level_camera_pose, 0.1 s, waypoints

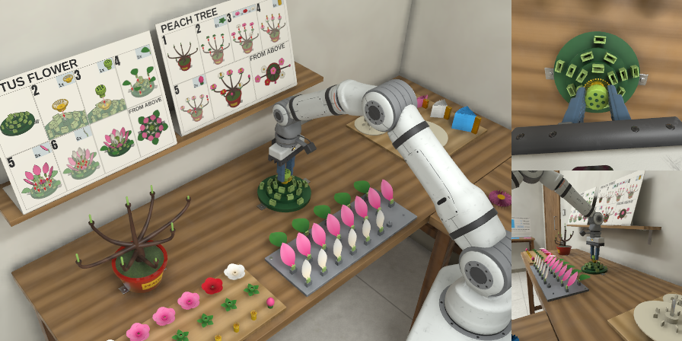R 96 1118 1359, 0 100 0, -65 0 -76, 30. Camera 1188, 0 63 78, 100 -1 0
R524780590500600500435500424030

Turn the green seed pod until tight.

R524780590500600500435500424040
